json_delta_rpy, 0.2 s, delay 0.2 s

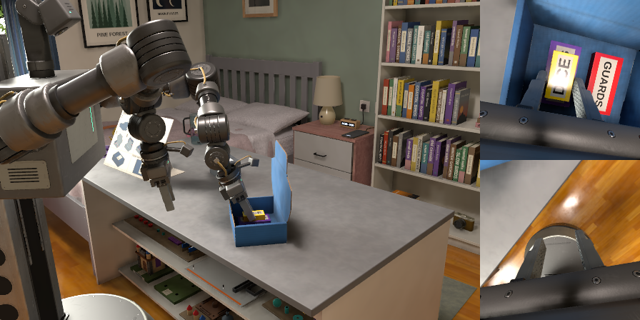R 369 -98 758, 18 7 -98, 11 -99 -5, 44. L 579 45 651, 42 4 -91, 10 -99 0, 39. Base. Camera 564 -1148 1209, -1 95 -31, 100 0 -3

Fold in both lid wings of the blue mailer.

{"right": {"position": {"x": 35.2, "y": -0.7, "z": 10.0}, "rotation": {"roll": -1.2, "pitch": 0.3, "yaw": 10.5}, "grip": 0.46}, "left": {"position": {"x": 0.3, "y": -0.1, "z": 20.6}, "grip": 0.40}}
